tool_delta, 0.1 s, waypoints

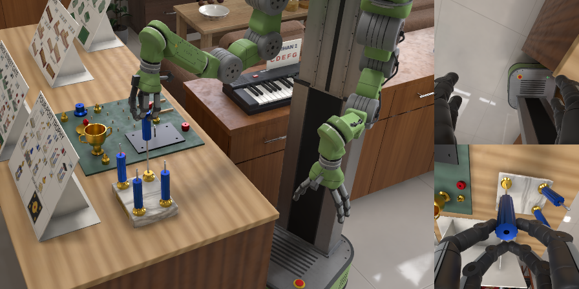R -195 903 1419, -18 97 -14, 62 0 -79, 21, tips 18 -18 146, 18 18 146, -18 7 146, -18 -3 146. L 346 1048 1196, 0 100 0, -78 0 63, 126, tips 18 74 147, 18 -74 147, -18 -74 147, -18 74 147. Base. Camera 1956, 2 58 82, 100 -4 0

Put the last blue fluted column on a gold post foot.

R501500506500500500486t500512495i500482493m500482491r500520489 L500501500 B500500500
